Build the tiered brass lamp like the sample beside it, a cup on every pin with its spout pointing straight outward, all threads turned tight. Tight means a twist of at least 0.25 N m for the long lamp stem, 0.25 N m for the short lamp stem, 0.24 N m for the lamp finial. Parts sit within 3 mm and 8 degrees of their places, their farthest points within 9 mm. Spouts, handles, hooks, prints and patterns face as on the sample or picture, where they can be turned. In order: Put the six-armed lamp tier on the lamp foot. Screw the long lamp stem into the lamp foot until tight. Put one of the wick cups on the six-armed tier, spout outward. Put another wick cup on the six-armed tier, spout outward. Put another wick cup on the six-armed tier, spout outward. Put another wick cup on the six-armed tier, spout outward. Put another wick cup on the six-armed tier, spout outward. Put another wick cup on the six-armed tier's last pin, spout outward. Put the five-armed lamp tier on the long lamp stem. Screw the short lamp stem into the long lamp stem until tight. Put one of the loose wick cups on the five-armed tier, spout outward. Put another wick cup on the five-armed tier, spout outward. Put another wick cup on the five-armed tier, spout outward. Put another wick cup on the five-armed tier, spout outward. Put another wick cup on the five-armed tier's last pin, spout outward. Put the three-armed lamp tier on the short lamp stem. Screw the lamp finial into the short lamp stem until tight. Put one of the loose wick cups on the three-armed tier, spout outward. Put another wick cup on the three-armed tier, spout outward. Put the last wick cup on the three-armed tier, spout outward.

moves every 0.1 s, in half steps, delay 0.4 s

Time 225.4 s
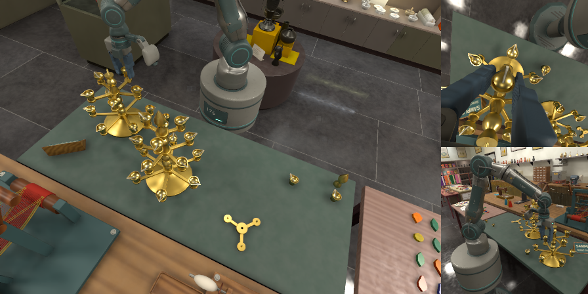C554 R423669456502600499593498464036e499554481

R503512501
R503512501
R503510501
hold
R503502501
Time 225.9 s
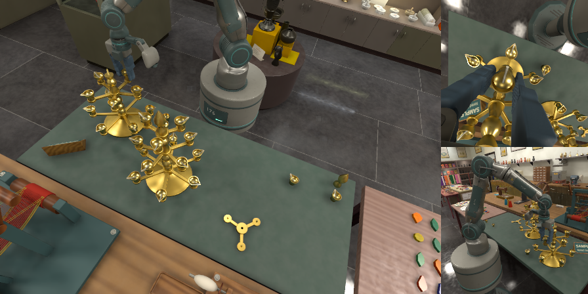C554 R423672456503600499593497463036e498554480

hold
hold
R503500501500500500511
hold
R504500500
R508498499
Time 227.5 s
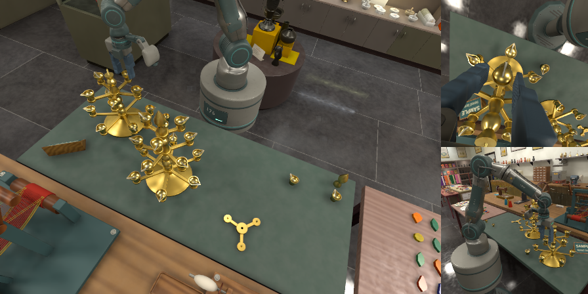C554 R424668455502600499593497463055e499554481

R588438426500458500500
R589446423500454498500
R590452420500452496500
R591456416500450496500
R592460414498448498500
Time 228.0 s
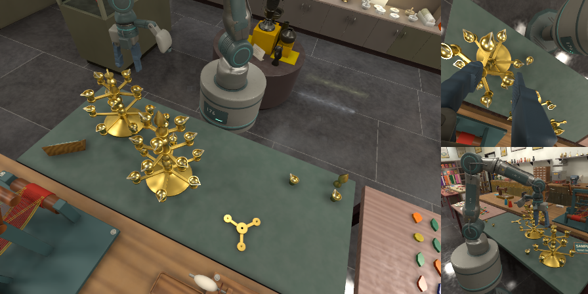C554 R438649442502600500599497485058e514549482

R593468414498446498500
R593474412499444498500
R591480410499444497500
R591486409499444497500
R590494407499444497500
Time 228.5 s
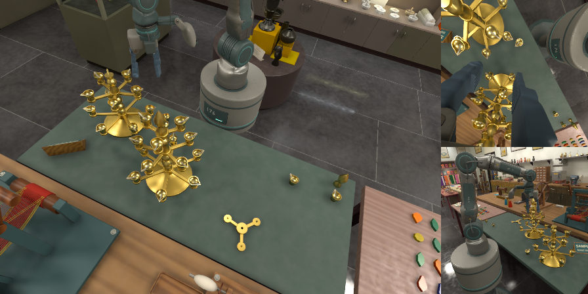C554 R461638421503600501595496530058e524548483

R590504408500444497500
R587512407500446497500
R586520407500448497500
R584532408500450497500
R581540408499452498500
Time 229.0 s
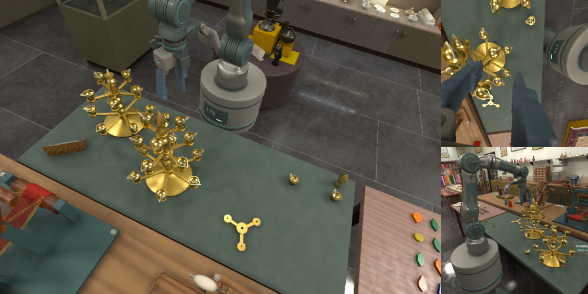C554 R484635397503600504569495572058e526548478

R577550410499456498500
R574558412499458498500
R569566415499460498500
R567572418500462498500
R562580421500464500500
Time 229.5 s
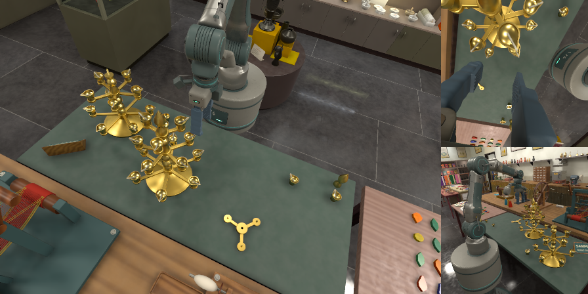C554 R505642373502600507531493595058e526552461

R559586424498466500500
R554592428498468498500
R550594431498470498500
R548598433500472500500
R547602437500474500500
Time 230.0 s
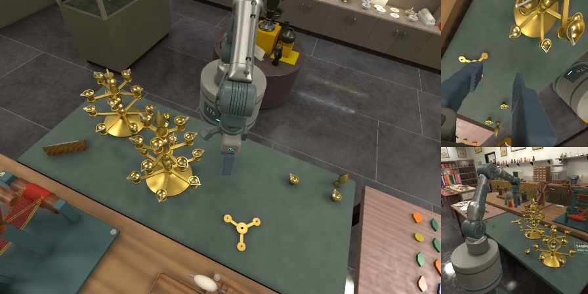C554 R523660352499600509497491600058e529562438

R544606440498476500500
R538608444498478499500
R534610450498480499500
R527610459498484499500
R517590472497490501500
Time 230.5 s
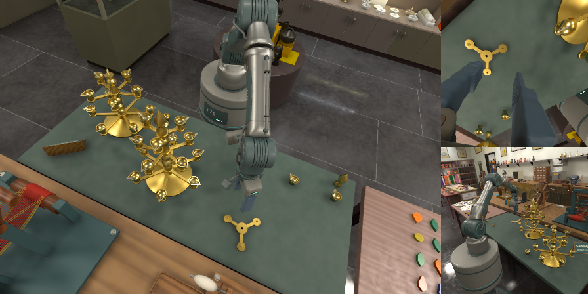C554 R536685334498599510471490595058e535580417

R508566486497494501500
R502534496
R499512502498498499500
hold
hold
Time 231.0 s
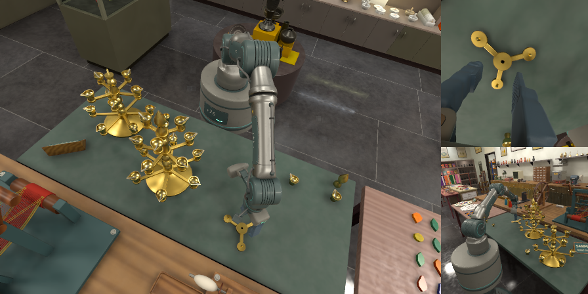C554 R543711323496599510458489590058e540601402

hold
hold
R498498504
R496496505
hold
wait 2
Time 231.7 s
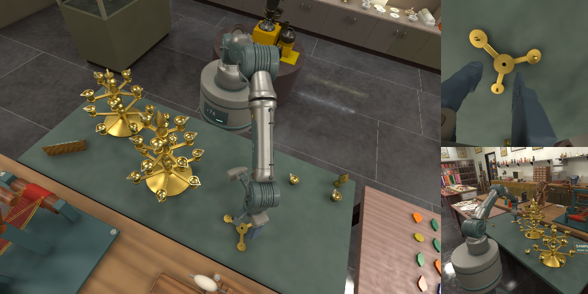C554 R544714323496600509457490590058e541603401

R498512504
R496524503
R496530503499502502500
R497522501
R499514502
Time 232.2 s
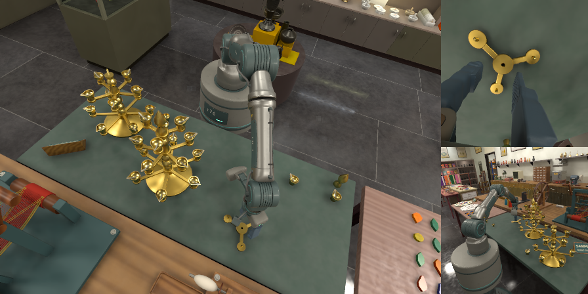C554 R543714323496600509457490590058e540603401

R498508499498500499493
R497506497
R497502497
R498500499
hold
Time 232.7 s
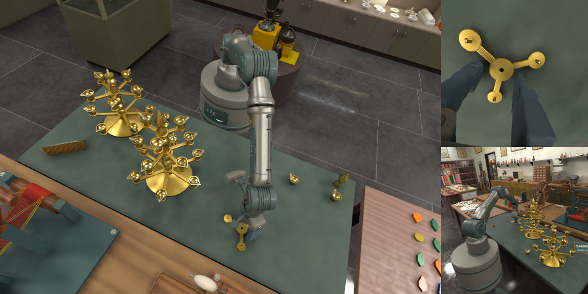C554 R543720323495600509458490590058e540606400

R497500501502500501500
R497500501502500501460
R499500502500500500460
R497500505500502500460
hold
hold
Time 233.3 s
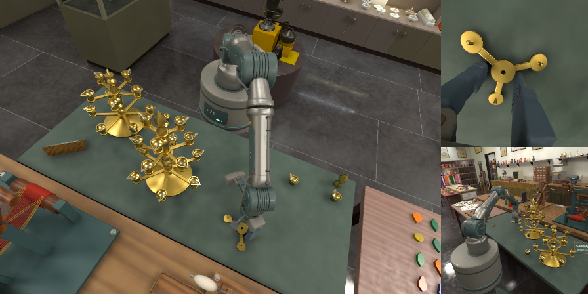C554 R543721322496600508457491590050e540608399

hold
R498478510
R495454515
R489420530500502500500
R482396545500504500500
R476386557
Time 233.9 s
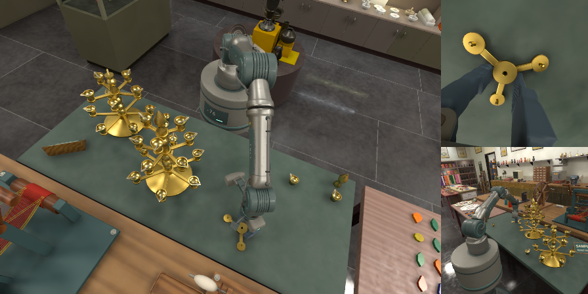C554 R542721322496600508457491590041e540608399

R472386564500506500500
R468390569500508500500
R466390570500508500500
R465394572500508500500
R463396574500510500500
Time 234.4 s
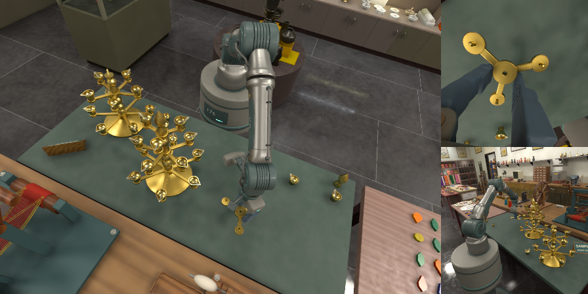C554 R538700332496600509460491591041e538591408

R460398575500510500500
R457398576502512501500
R451404579502514501500
R448408581500514500500
R444412584500516500500
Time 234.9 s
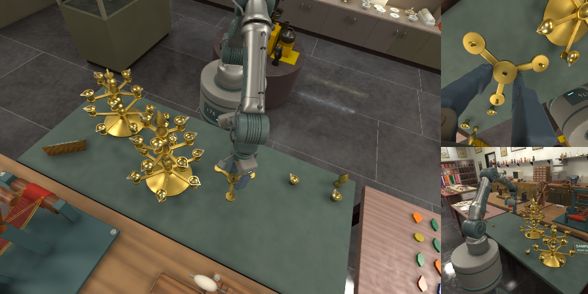C554 R529674349497600508467491594041e533569428

R438418584500518500500
R432426586500522502500
R427432587500524502500
R421440588500526500500
R416448587502528500500
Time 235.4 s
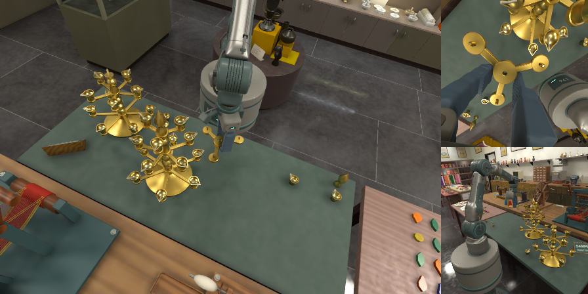C554 R516651370498600509480491598041e529556451

R410458584502532502500
R407466583500534502500
R401474583500536502500
R397480580500538502500
R397488575500538502500
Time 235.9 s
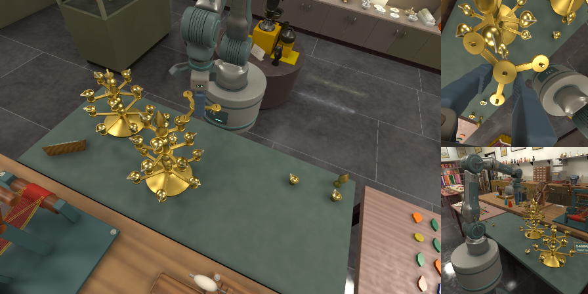C554 R497637391501600509503491600041e527549471

R395494572501538502500
R391500569501536502500
R389504566501536502500
R388506563501534502500
R386508559502534503500
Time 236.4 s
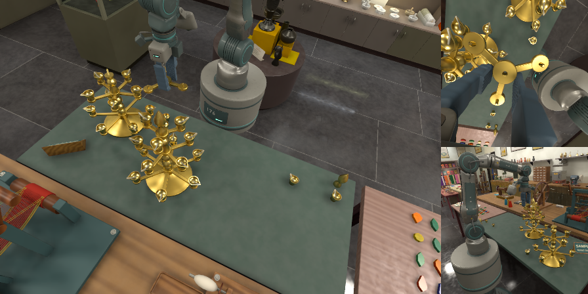C554 R471632411504600508535492593041e526548480

R385512555502530503500
R384516553500528503500
R387522549500526503500
R395526543500522503500
R423532531500516503500
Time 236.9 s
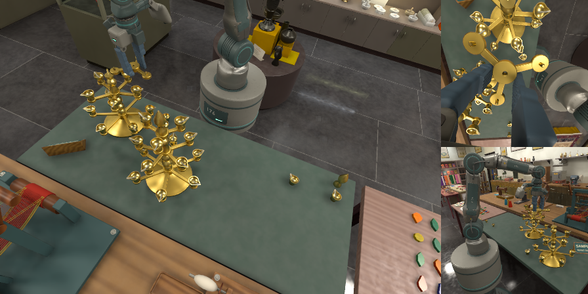C554 R443635427506600507562491578041e516549478

R450530519500510503500
R479516509
R495502503
hold
hold
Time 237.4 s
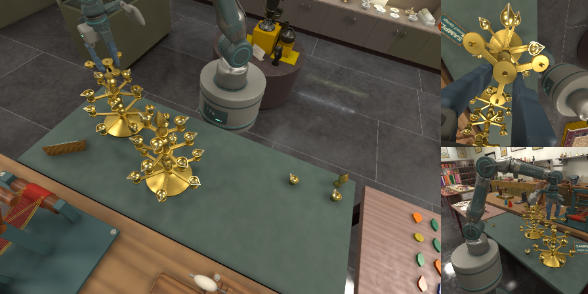C554 R418643438508600505575491565041e498555475

hold
hold
R504494498
hold
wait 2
R503500500500500503500
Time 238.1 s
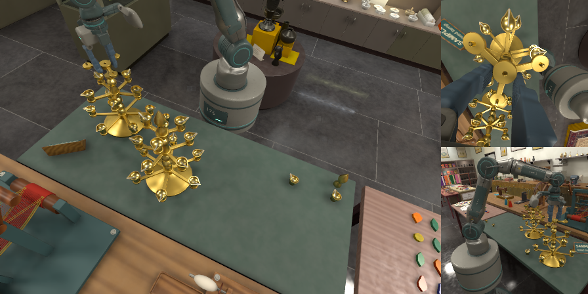C554 R416645438507600505576491564041e496556474

R504506498502500504500
R504508498
R503506500
R502508501
R503510503
R504516501
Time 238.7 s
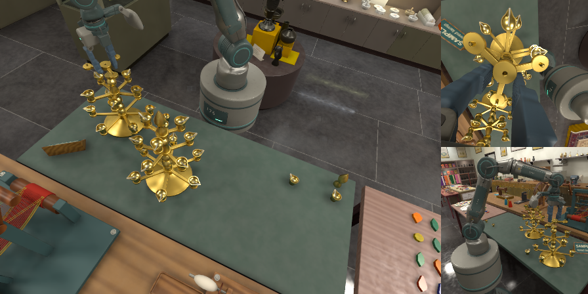C554 R416646438506600506576492564041e496556474

R503518500
R503516500
R503510500
R504504501
R502500501
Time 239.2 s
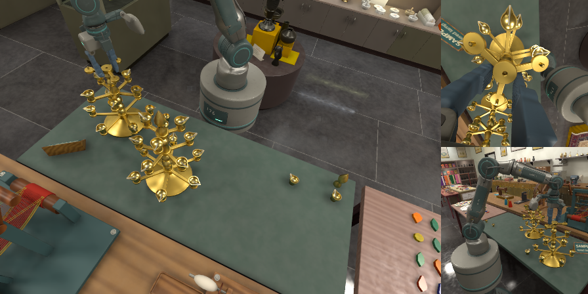C554 R416650438505600506576492564041e495556473

R502498501
hold
hold
R503500500500500500514
R504498501
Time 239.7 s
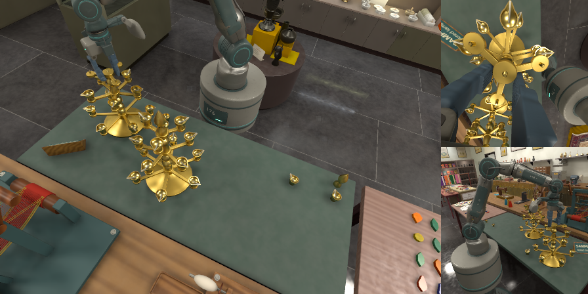C554 R416653438505600506576492564041e494557473

R507498501
R512498502
R510498501
hold
hold
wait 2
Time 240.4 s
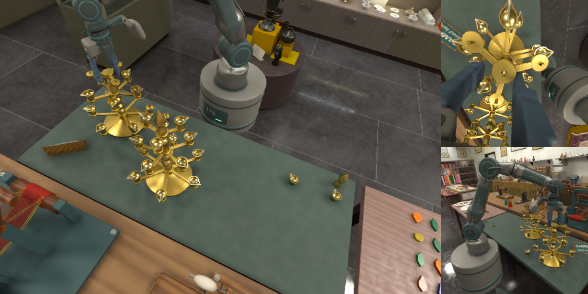C554 R417654438506600506576492564055e495557473

R504472501
R507450501500500500492
R518442497500498500500
R533456491500494500500
R562474479500488500500
R593490469500482500500
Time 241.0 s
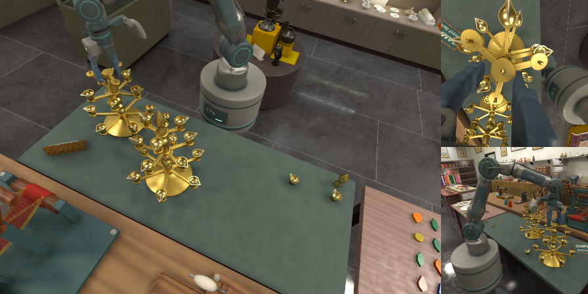C554 R417652438506600506576492564055e495556473

R614504463500476500500
R620510460499474501500
R622516460499472499500
R621518461499470498500
R621520461499466498500
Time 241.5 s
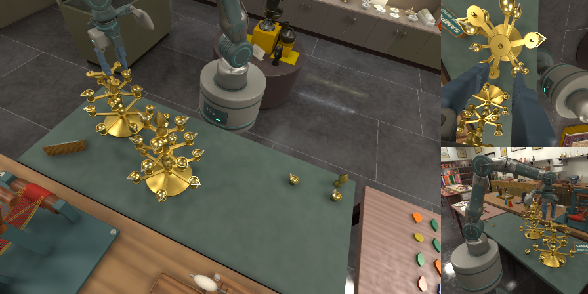C554 R429643434505600507571492570047e506552475

R621520462497464499500
R622522463497464499500
R623522463497462499500
R621522462498460496500
R621522463499458496500
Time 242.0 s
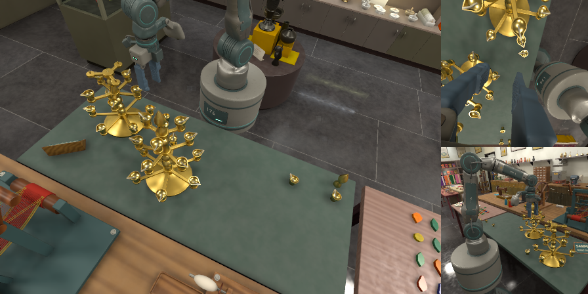C554 R460648423502600507550493586047e522548480

R621522464497456497500
R622522464498456498500
R623520464498456498500
R623522464498456496500
R622522463496456496500
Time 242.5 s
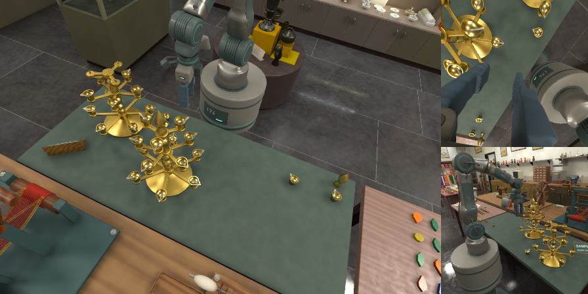C554 R491654413499600507517493598047e530547485

R620522463497456495500
R621522464497458495500
R622522465499458496500
R622522464499460497500
R622524464497462496500
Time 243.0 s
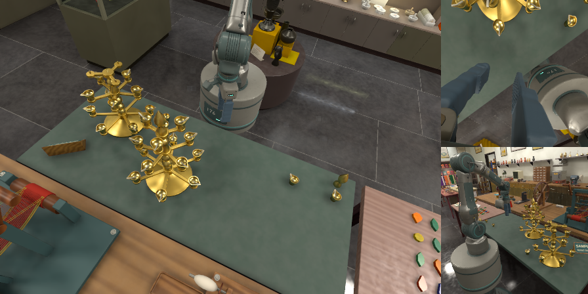C554 R522660404497600505478495597047e533547482

R622524464498466496500
R622524466498466496500
R621524467498468496500
R619524466498470496500
R621526464499472496500
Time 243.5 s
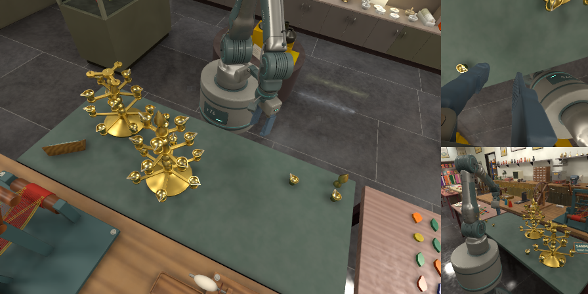C554 R553666394497600503444495583047e539549471

R622526464499474496500
R621528464499476496500
R619528465499478496500
R620530465498480497500
R621530466498482497500
